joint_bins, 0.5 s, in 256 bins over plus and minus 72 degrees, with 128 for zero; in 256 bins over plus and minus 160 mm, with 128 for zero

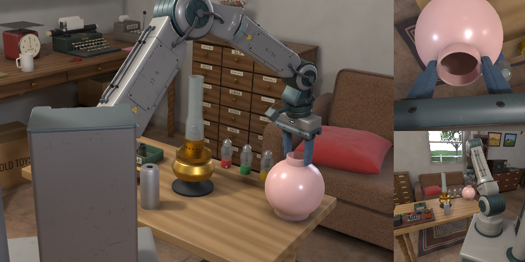R joints 50 36 -21 88 16 51 -11, 321 -531 946, 6 -12 -99, 90 44 0, 57. Torso joints 483. Base. Camera -781 -8 1460, 91 -21 -36, -21 -98 3

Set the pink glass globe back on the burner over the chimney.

123 116 126 118 122 149 131 117 128 128 128 128
